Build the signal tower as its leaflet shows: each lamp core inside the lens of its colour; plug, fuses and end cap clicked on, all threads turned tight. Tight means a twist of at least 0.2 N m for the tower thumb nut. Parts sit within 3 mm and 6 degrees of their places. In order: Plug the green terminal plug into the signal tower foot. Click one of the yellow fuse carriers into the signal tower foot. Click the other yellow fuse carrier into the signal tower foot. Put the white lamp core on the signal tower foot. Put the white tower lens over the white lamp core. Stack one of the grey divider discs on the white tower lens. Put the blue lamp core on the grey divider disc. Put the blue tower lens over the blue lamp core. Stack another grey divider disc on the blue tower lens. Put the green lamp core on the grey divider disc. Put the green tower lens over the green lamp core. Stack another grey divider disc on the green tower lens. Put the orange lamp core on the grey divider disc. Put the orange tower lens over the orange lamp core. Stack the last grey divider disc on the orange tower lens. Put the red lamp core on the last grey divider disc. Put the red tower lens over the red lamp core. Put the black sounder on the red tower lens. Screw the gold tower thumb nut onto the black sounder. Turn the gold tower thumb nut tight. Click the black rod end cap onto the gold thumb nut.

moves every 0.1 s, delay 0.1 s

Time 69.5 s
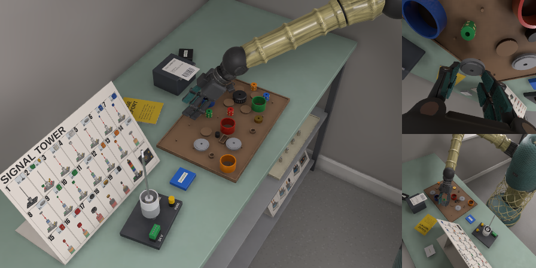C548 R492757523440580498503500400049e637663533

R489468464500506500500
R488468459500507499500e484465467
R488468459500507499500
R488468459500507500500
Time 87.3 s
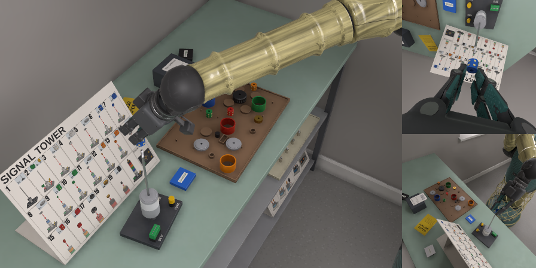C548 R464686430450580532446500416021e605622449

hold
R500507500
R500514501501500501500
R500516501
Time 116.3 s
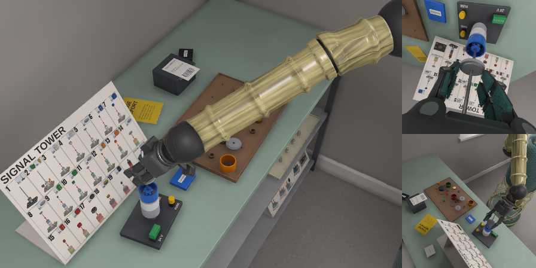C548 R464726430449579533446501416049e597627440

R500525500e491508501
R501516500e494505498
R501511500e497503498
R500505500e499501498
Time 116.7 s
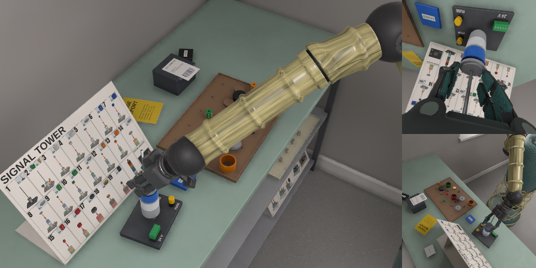C548 R464735430449579533446500416049e594630440

Re500500499
hold
hold
R500500500500500500512
hold
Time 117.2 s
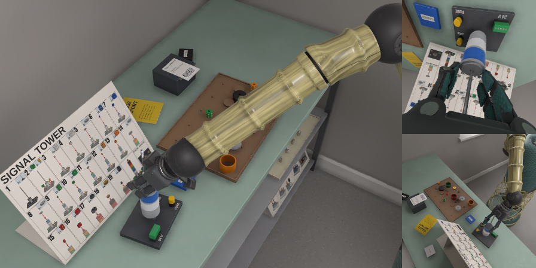C548 R464735430449579533446500416049e594630440

hold
hold
hold
hold
R508495495
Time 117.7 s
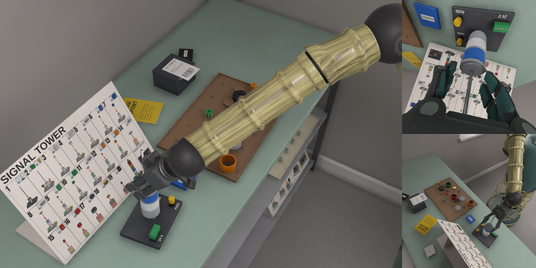C548 R463735430449579533446500416061e594630440

R517490489
R526484484e520481492
R530484483e523479494
R531489490500498500500e525480499
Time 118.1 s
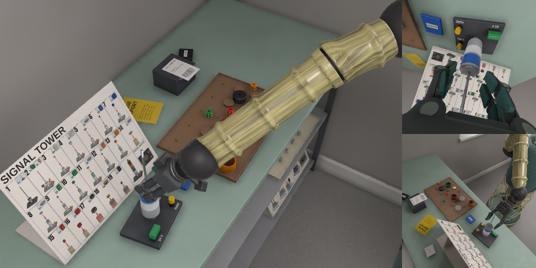C548 R473729424448579533446500416061e602623436

R531494501500496500496
R529500515500494500500
R524504528499492499495e520489529
R517508539499491499500e515496541
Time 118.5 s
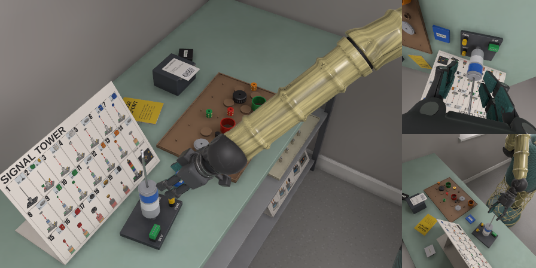C548 R486729430445579528454500411054e612616442

R511511547500490499500e512501546
R509512551500490500500e511504549
R509512552500490500495e513507552
R510512553500490500500e514510554
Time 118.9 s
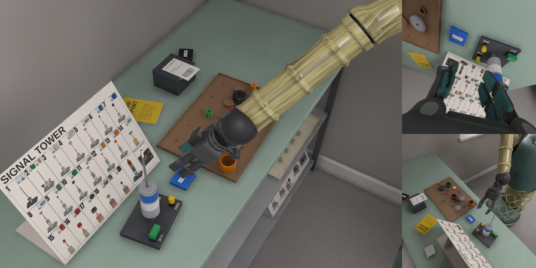C548 R490734451442579519468500405049e618617463

R510511553500490500497
R509511552500490500500
R509511552500490500500e520524564
R509511553500490500497e523530569
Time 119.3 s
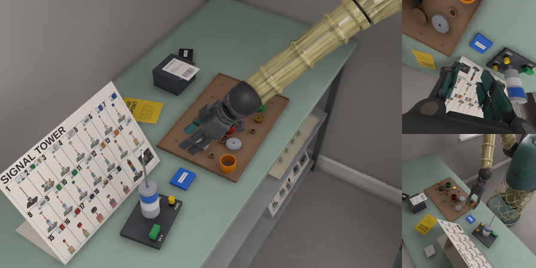C548 R495739474440579510484500401046e626625489

R510511554500490500495e526535568
R510511553500490500500e528540565
R510512552500490500497e530546563
R509511552500490500500e530549559
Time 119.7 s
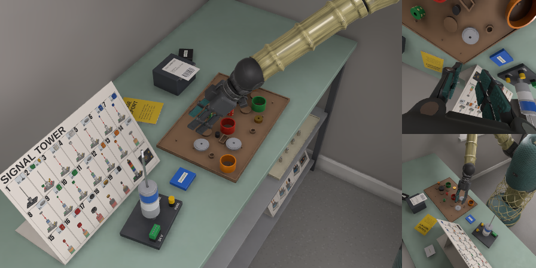C548 R499745497440580501499500400038e638642517

R509511553500490500497e530552554
R509511552500490500500e529552546
R510512551500491500500e526550539
R508513544500492500500e521542529
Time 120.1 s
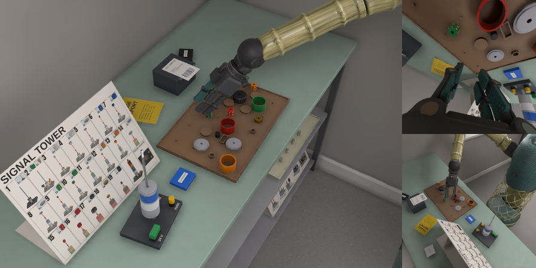C548 R503750520441580491514499401035e650664538

R506515535501493500500e515535521
R504518520501495500500e506524512
R502518509e501513506
R500511502
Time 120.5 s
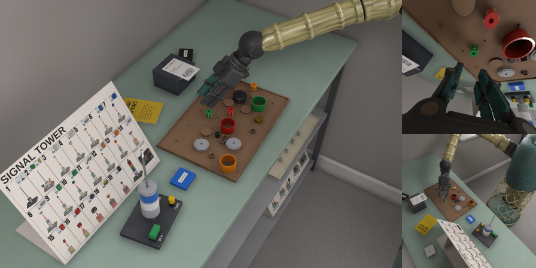C548 R506758530442580487521500402035e654676545

R499503500
hold
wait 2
R500500499
R500499498
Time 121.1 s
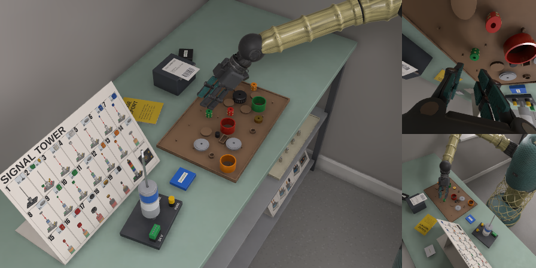C548 R505759531442580487521500402035e654676545

hold
hold
hold
R499507500
R498515499
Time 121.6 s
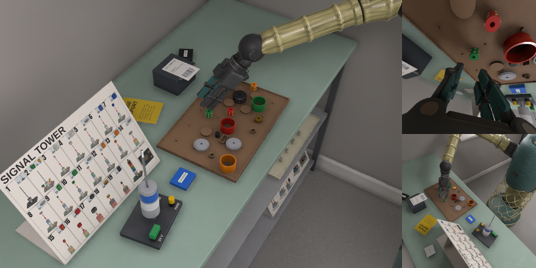C548 R505759530442580488521500402035e653676544

R498520499
R499521500500500501500
R500517500
R500511499
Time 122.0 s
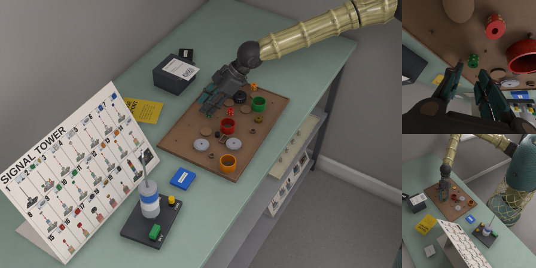C548 R505767530441580487521500402035e651679545

R500505499
R500501499
hold
R500500499500500500476
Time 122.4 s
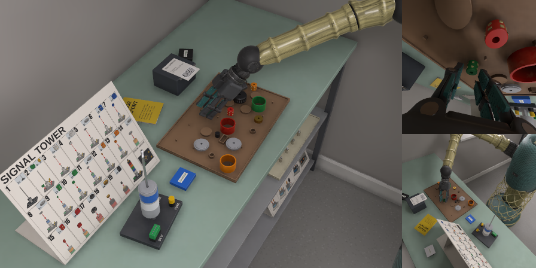C548 R505769530441580487521500402035e650679545

R500500499
hold
hold
hold
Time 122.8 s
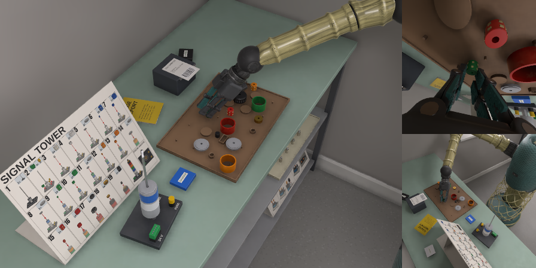C548 R505769530441580487521500402021e650679545

hold
R500491500
R500480500e505497500
R500469498
R498464495500501500500
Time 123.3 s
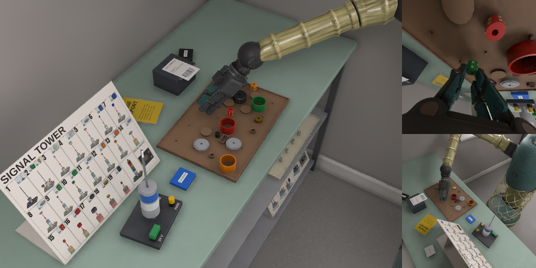C548 R505762530441580487521500402021e653677545

R494464486500503499500
R490468476500505499500
R487470467500507500500e485465478
R484470461500508500500e481462473
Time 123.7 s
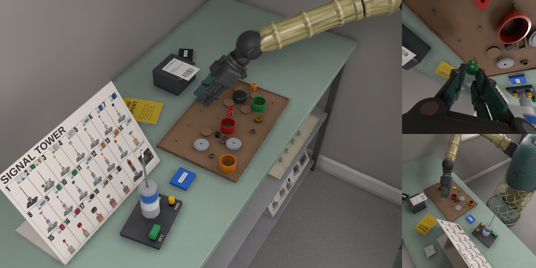C548 R501747521440580491514500401021e649664538

R484470459500509500500e478458467
R483471458500509499500e477458463
R484470459500509499500e478460461
R483470459500509500500e479462459
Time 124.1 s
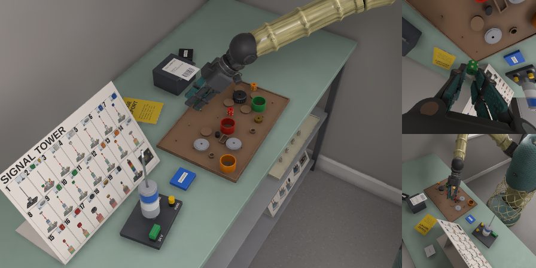C548 R493734503440580500500500400021e639646522

R484471460500509500500
R484471459500509500500
R484470459500508500500
R484470460501508500500e482476457
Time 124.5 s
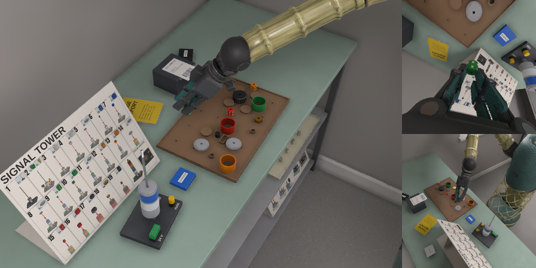C548 R486721486440580508487500401021e631632503

R483470460500509500500e483479458
R483471460500509500500e483480456
R484470459500509500500e484482456
R484471459500509500500e484485457
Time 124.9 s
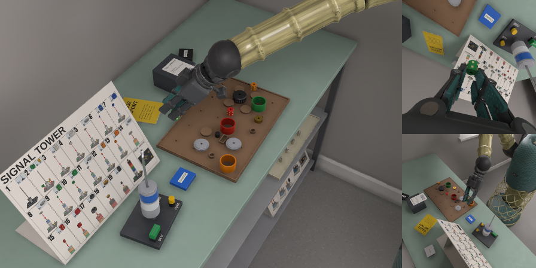C548 R479708468442580516473500404021e624623484

R484470460500509500500e484488457
R484471460500509500500e485491458
R484471460500509500500
R484470460500509500500
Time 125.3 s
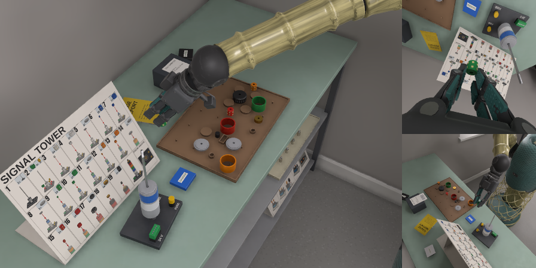C548 R472695451445580524460500408021e617619465

R484471461500508500500
R484473462501508500500e484500462
R486481467501507501500
R489491473500506501500
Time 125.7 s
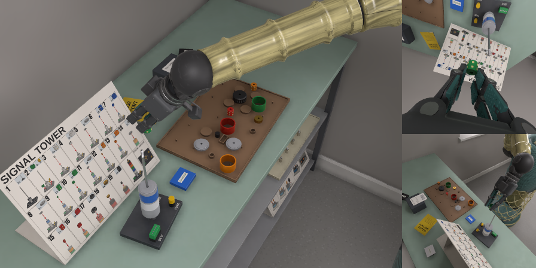C548 R465684435448580531449500414021e610619449

R493503483500504500500
R497513493500502500500
R499512499
hold
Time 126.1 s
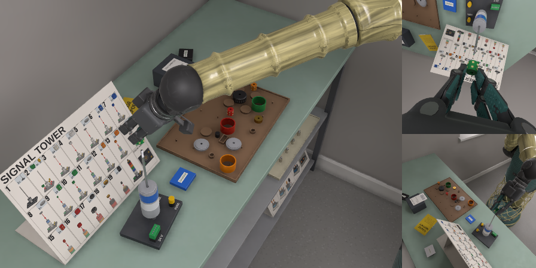C548 R463687430449580533446500416021e607620443

hold
hold
hold
hold
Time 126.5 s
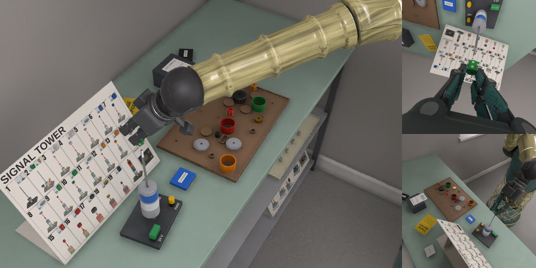C548 R463687430449580533446500416021e607620443

hold
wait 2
R501508500
R502514500501500500500
R501516500501500501500e499502499
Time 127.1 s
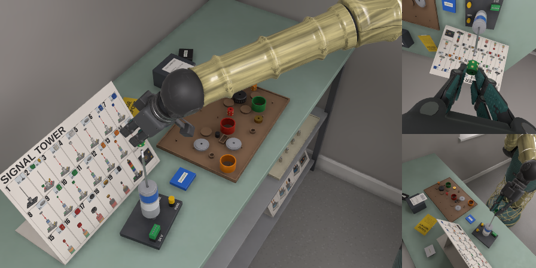C548 R464690430449579533446500416021e606620442

R500513500e498502501
R500511500
R501509500
R501506500
